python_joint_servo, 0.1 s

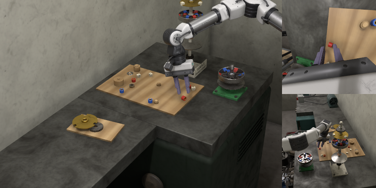R joints 43 107 -104 91 -58 81 -51, 746 36 911, -22 13 -97, 97 4 -22, 27. Torso joints 624. Base. Camera 465 1569 1856, 25 -82 -52, -96 -27 -3
arm.servo_j([0.750, 1.869, -1.818, 1.583, -1.011, 1.410, -0.887])
arm.gripper.move(0.027)
torso.move(0.624)
base.move(0.000, 0.000, 0.000)

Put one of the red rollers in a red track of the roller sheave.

arm.servo_j([0.771, 1.918, -1.822, 1.681, -1.100, 1.327, -0.562])
